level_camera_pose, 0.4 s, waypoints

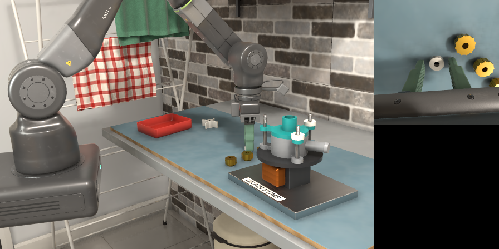R 142 377 1041, 0 100 0, -8 0 -100, 38. Camera 408, -2 29 96, 100 6 0
R535594510500600500492500400038

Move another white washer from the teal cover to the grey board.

R537577503
